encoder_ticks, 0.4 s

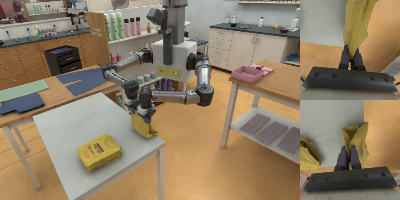R joints 86 20 -90 93 86 -89 2, 523 -27 145, 0 0 -100, -95 31 0, 9. L joints 81 27 -82 89 82 -94 -47, 567 110 144, 0 0 -100, -95 32 0, 9. Torso joints 274. Base. Camera 1312 659 831, -71 -49 -51, -55 84 -5
3024,2270,1028,3109,3028,1032,2071,9,2965,2358,1119,3062,2978,977,1508,9,274,0,0,2048

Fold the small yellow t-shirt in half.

2998,2263,1018,3037,3005,1057,2010,4,2946,2313,1108,2964,2951,1008,1456,5,274,0,0,2048
